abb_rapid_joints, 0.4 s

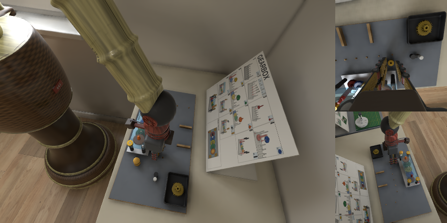R joints 19 44 34 69 1 33 -11, 639 -211 45, -1 1 -100, -15 -99 -1, 28. Torso joints 351. Base. Camera 661 -419 606, 0 57 -82, 99 8 6
MoveAbsJ [19.4,43.7,34.2,69.3,0.5,33.0,-11.5], vmax, fine, tool0;
g_MoveTo 27.9;
Set_torso [351.4];
Set_base [0.0,0.0,0.0];

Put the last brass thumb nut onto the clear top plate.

MoveAbsJ [19.3,44.6,34.6,68.9,0.4,31.7,-11.2], vmax, fine, tool0;
g_MoveTo 13.9;
Set_base [-0.1,0.0,0.0];
